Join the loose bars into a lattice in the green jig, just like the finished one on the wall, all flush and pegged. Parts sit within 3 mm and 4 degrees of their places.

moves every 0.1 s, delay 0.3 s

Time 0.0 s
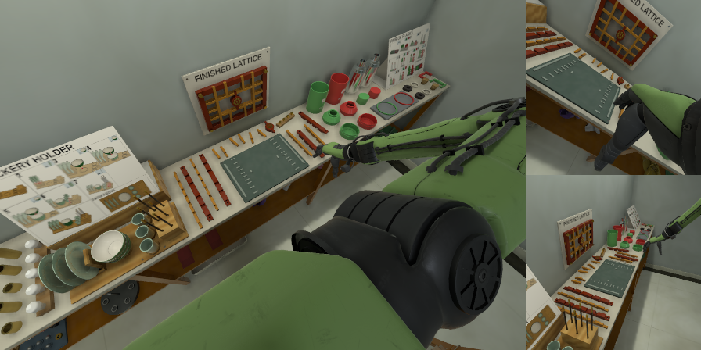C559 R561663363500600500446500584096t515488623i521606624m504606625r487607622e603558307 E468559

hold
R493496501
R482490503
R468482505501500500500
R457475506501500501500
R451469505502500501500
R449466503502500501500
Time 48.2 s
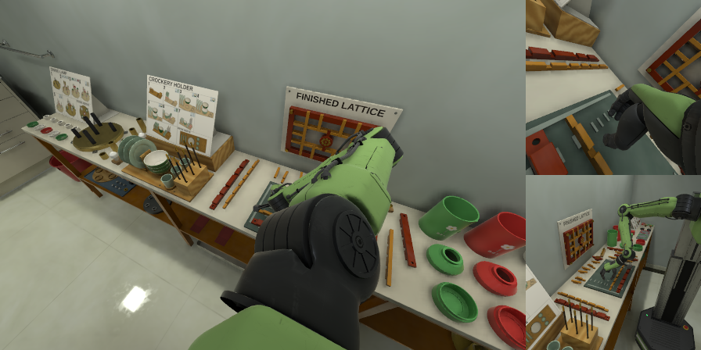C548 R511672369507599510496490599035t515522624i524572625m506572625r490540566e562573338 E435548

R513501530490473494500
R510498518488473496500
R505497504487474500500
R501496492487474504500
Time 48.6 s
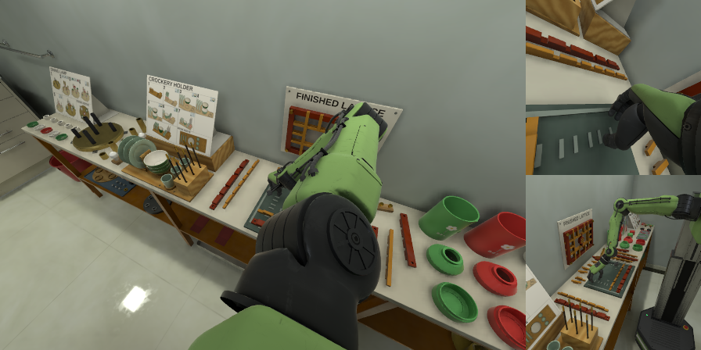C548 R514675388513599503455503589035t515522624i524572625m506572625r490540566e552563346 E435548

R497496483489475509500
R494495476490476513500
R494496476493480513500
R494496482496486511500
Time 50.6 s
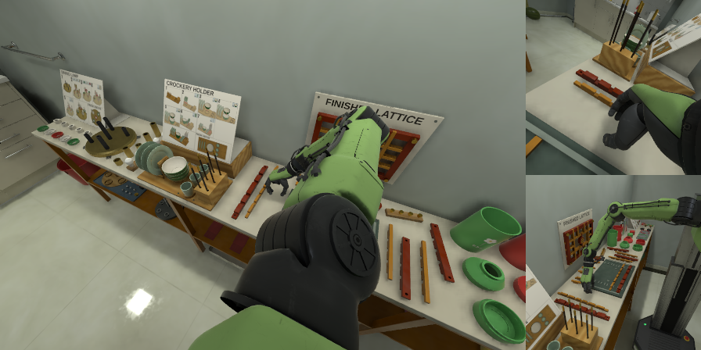C548 R513672381500599483407506535035t515522624i524572625m506572625r490540566e557566343 E435548

B539500500
B526500500
B513500500
hold
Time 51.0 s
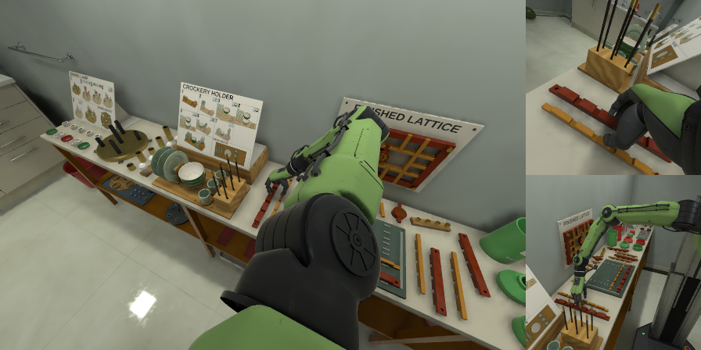C549 R514673381500599483407506535035t515522624i524572625m506572625r490540566e557566344 E435548

hold
R501499499
hold
hold
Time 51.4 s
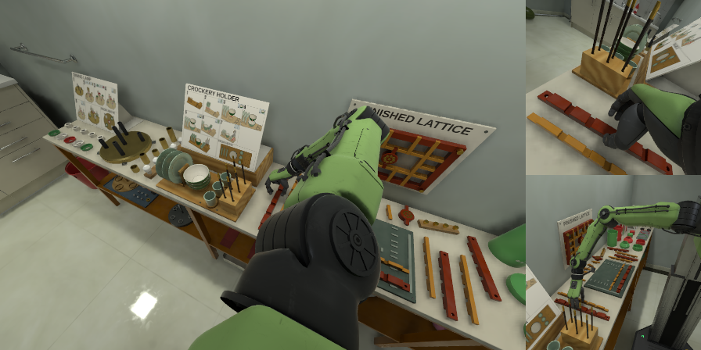C548 R513672381500599483407506535035t515522624i524572625m506572625r490540566e554566345 E435548

hold
hold
R499509500506503499500
R498518500512505498500
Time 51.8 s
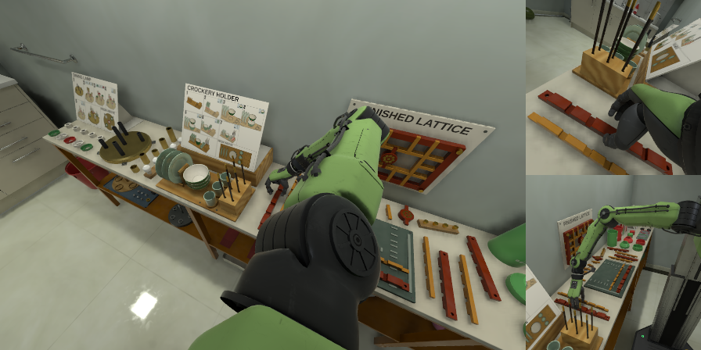C548 R513673381500599483407506535035t515522624i524572625m506572625r490540566e554566345 E435548

R498518498512504499500
R500513498509502501500
R500509499506501501500
hold
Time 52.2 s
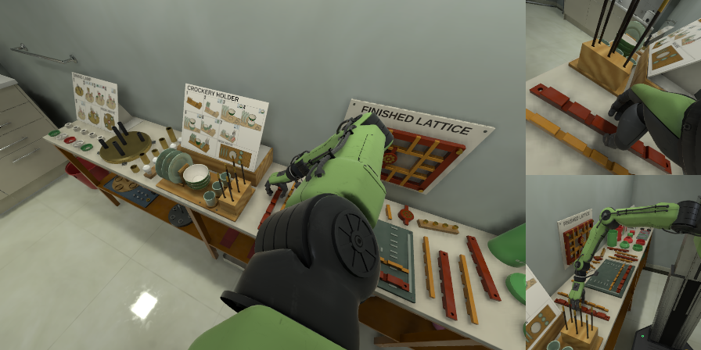C548 R513677382501600493408504540035t515522624i524572625m506572625r490540566e557568343 E435548

R499502500
hold
hold
hold
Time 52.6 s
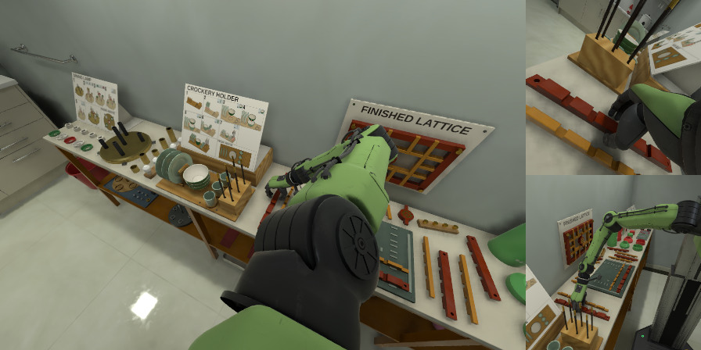C548 R513680382500600500409500541035t515522624i524572625m506572625r490540566e560574339 E435548

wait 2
Rt500504501i500495500m500495500
hold
Rt500504500i500495500m500495500
Rt500506500i500495500m500494500
Ri500495500m500495500
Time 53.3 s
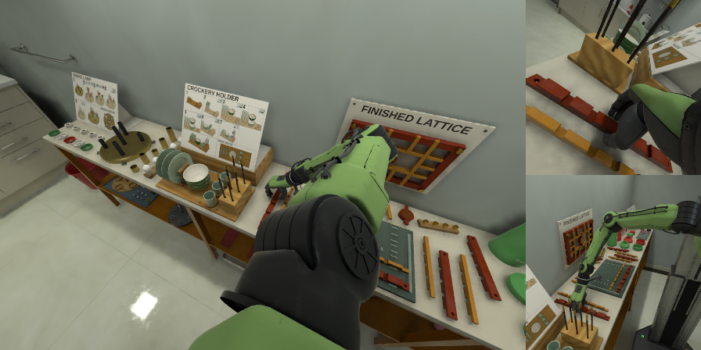C548 R513680382500600500409500541033t515523624i524571625m506571625r490540566e560574339 E435548

Rt500505500i500495500m500494500
Rt500504498i499498499m500497498
Rt501512496i499495498m500495497r500500497
Rt502520493i499492497m499492496
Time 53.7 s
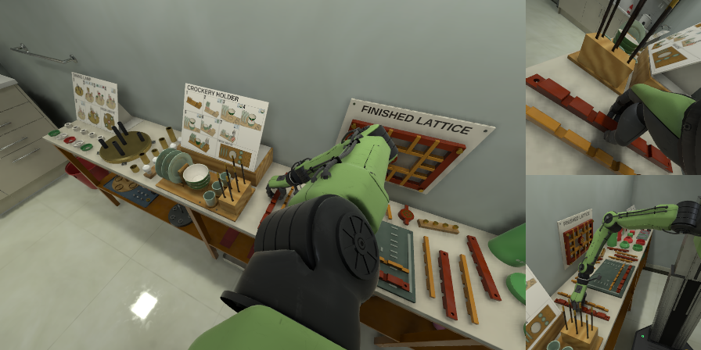C548 R513680382500600500409500541021t515528625i524565626m506565626r490540566e560574339 E435548

Rt502520493i499491497m499491496r500500497
Rm499490496r500500497
Rt502519494r500500497
Ri498490497r500500497
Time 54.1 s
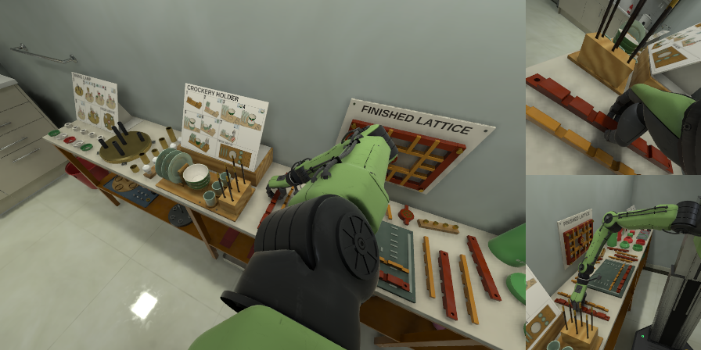C548 R513680382500600500409500541019t515530624i524564625m506564625r490540564e560574339 E435548

Rr500501497
hold
Rt501519494r500498502
Rr500498502
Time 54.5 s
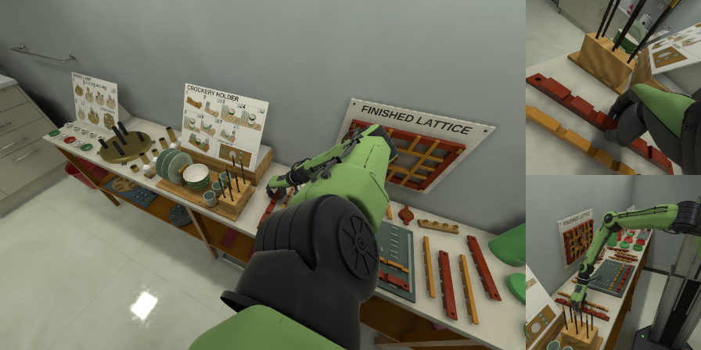C548 R513680382500600500409500541019t515530624i523564625m506564625r490540560e560574339 E435548

hold
Rr500498502
Rt502519494
R500499500501500500500
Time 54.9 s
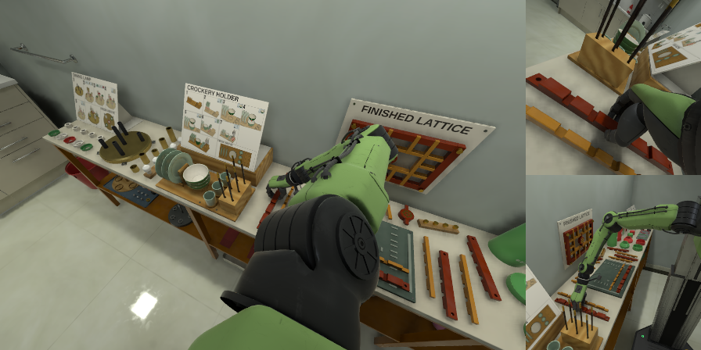C548 R513680382500600500409500541019t515530624i523564625m506563625r490538561e560574339 E435548

hold
R500500499
hold
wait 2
R500497500
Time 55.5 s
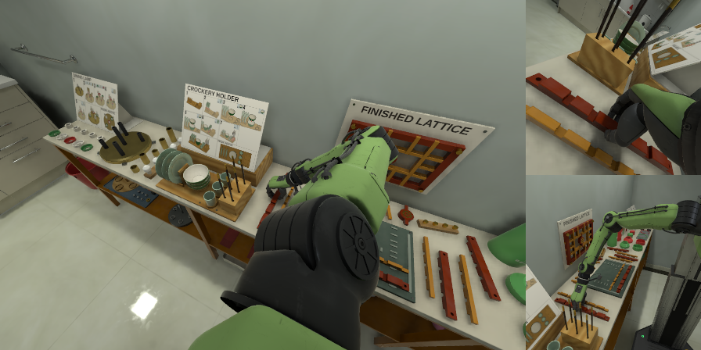C548 R513681382500600501409499541019t515530624i523564625m506563625r490537562e560574338 E435548

R500490500e500491500
R500482500e500483500
R500476499e499477501
R500475499e499476501
R500478499e500479499
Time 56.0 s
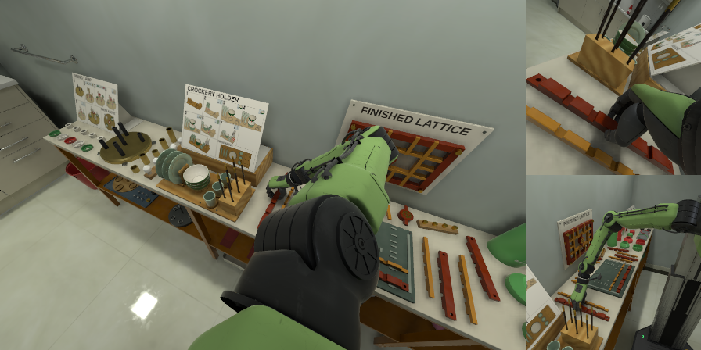C548 R513681382500600501409499541019t515530624i523564625m506563625r490537562e560574338 E435548

R500485499e501486499
hold
hold
hold
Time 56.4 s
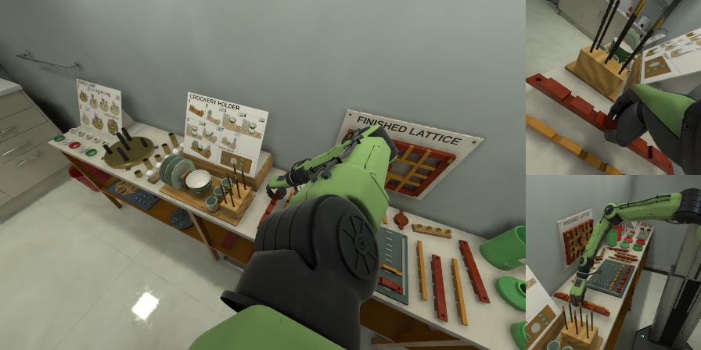C548 R513680382500600501409500541019t515530624i523564625m506563625r490537562e560574339 E435548

hold
hold
B499500500
B494500500
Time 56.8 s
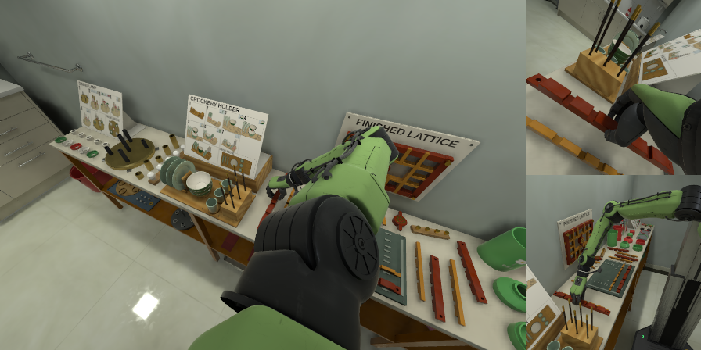C548 R513681381500600501409499541019t515530624i523564625m506563625r490537562e561574338 E435548

B486500500
B477500500
R502499499500500501500 B469500500
B461500500
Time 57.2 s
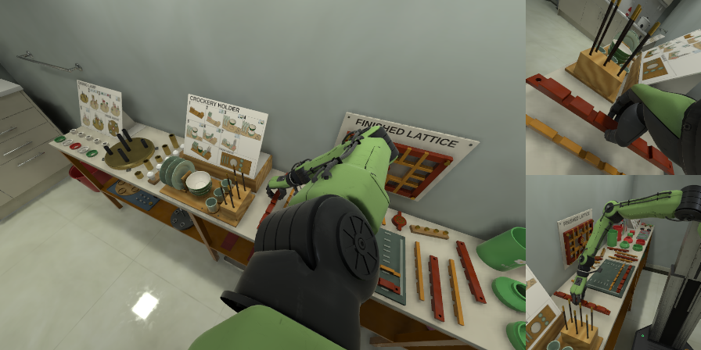C549 R513681381500600501409500541019t515530624i523564625m506563625r490537562e561574338 E435548

B454500500
B447500500
B442500499
B437500499
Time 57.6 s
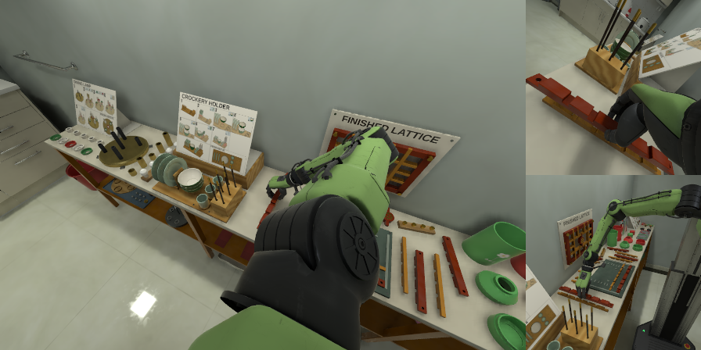C548 R513681381499600501409499541019t515530624i523564625m506563625r490537562e559574339 E435548

B433500500
B430500500
B428500500
B427500499
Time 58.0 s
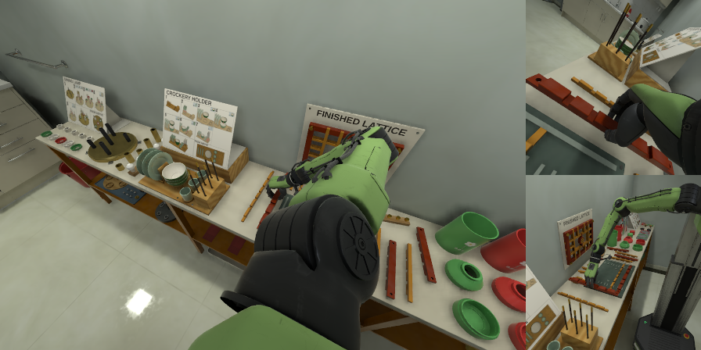C548 R513681381499600501409499541019t515530624i523564625m506563625r490537562e558574340 E435548

B427500500
B428500500
B429500500
B434500499
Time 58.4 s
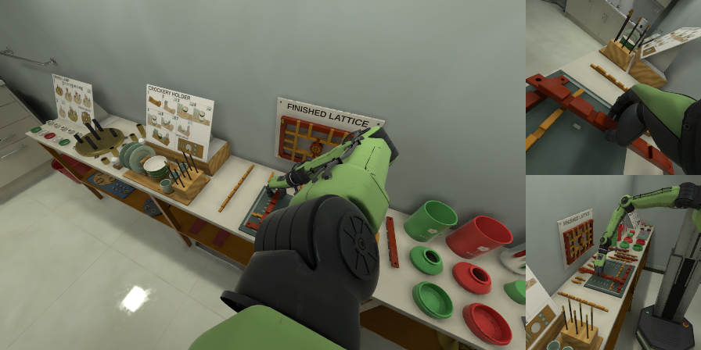C548 R513681382499600501409499541019t515530624i523564625m506563625r490537562e557574340 E435548

B437500499
B443500500
B448500500
B455500500
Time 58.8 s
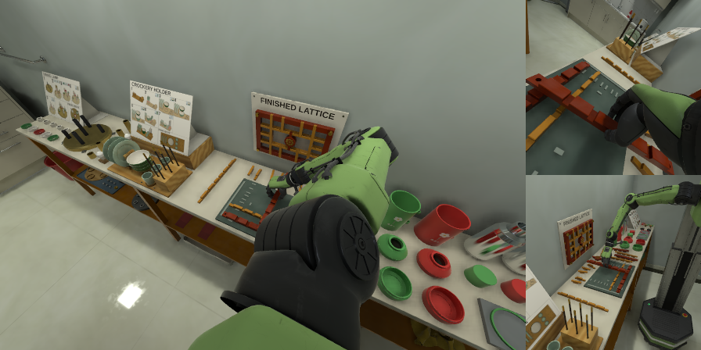C548 R513681382499600501409499541019t515530624i523564625m506563625r490537562e557574340 E435548

B462500500
B470500500
B478500500
B487500500
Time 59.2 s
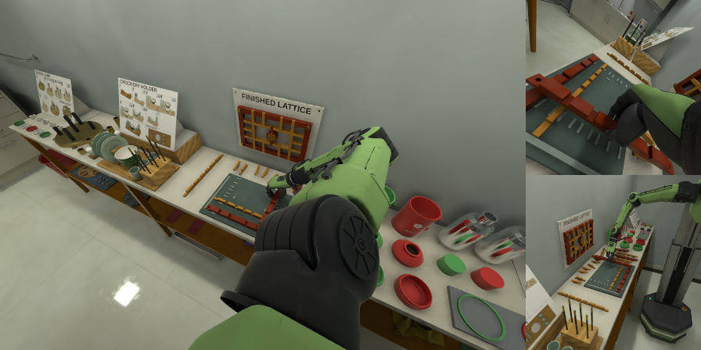C548 R512681382499600501409499541019t515530624i523564625m506563625r490537562e558575339 E435548

hold
hold
R498500501500501500500 B500500500
R494500504501506501500
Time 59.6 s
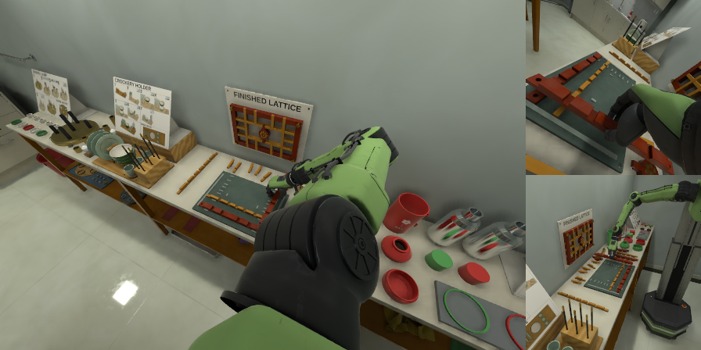C548 R512681382499600501409499541019t515530624i523564625m506563625r490537562e560575339 E435548

R490500508501512503500
R484501514502518505500
R479501519503524506500
R479502521503527506500
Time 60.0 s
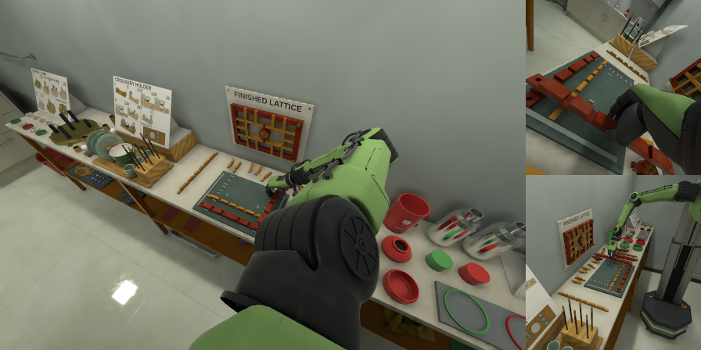C548 R511681383498600502411498546019t515530624i523564625m506563625r490537562e561575338 E435548

R483502521503527506500
R490504523504528504500
R496505525505528501500
R500507528506528499500
